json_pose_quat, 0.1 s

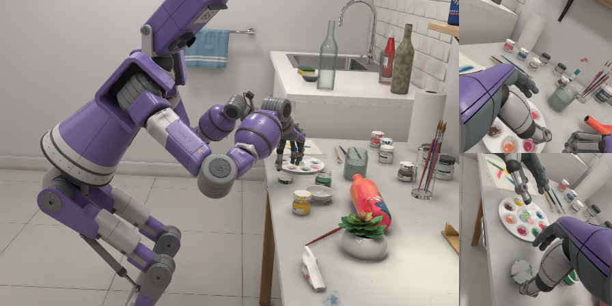R 527 -42 60, 0 0 -100, 64 77 -1, 69, tips 15 5 125, 23 89 126, 6 89 125, -10 40 66. L 550 93 107, 57 -68 -46, -77 -64 0, 69, tips 15 -5 125, 23 -89 126, 6 -89 125, -10 -40 66. Camera 353 -1591 612, -1 95 -32, 100 2 4
{"right": {"position": [0.527, -0.042, 0.060], "rotation": [0.001, -0.341, -0.940, 0.002], "gripper": 0.069, "thumb": [0.015, 0.005, 0.125], "index": [0.023, 0.089, 0.126], "middle": [0.006, 0.089, 0.125], "ring": [-0.010, 0.040, 0.066]}, "left": {"position": [0.550, 0.093, 0.107], "rotation": [0.222, 0.773, -0.362, 0.471], "gripper": 0.069, "thumb": [0.015, -0.005, 0.125], "index": [0.023, -0.089, 0.126], "middle": [0.006, -0.089, 0.125], "ring": [-0.010, -0.040, 0.066]}}

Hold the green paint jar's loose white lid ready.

{"right": {"position": [0.527, -0.042, 0.059], "gripper": 0.070, "thumb": [0.015, 0.004, 0.125], "middle": [0.006, 0.090, 0.125]}, "left": {"position": [0.558, 0.082, 0.081], "rotation": [0.218, 0.777, -0.362, 0.467], "gripper": 0.070, "thumb": [0.015, -0.004, 0.125], "middle": [0.006, -0.090, 0.125], "ring": [-0.010, -0.040, 0.065]}}
